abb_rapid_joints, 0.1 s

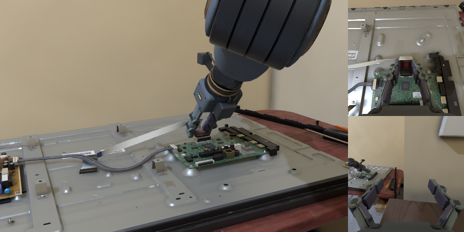R joints 11 38 90 111 -53 108, 612 -246 362, 64 76 -12, 77 -64 1, 106. L joints 17 22 61 -5 -47 -137, 598 495 69, 49 43 -76, 65 -76 0, 29. Torso joints 584. Camera -171 299 325, 91 30 -28, 31 -95 -2
T_ROB_R: MoveAbsJ [10.8,38.0,89.7,111.1,-52.7,108.2], vmax, fine, tool0;
T_ROB_R: g_MoveTo 105.9;
T_ROB_L: MoveAbsJ [17.0,22.3,61.5,-5.1,-47.1,-137.2], vmax, fine, tool0;
T_ROB_L: g_MoveTo 28.8;
Set_torso [584.3];

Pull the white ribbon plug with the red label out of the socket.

T_ROB_R: MoveAbsJ [10.9,37.9,89.6,111.0,-52.8,108.2], vmax, fine, tool0;
T_ROB_L: MoveAbsJ [20.1,22.5,57.3,-4.6,-45.8,-138.5], vmax, fine, tool0;
T_ROB_L: g_MoveTo 0.2;
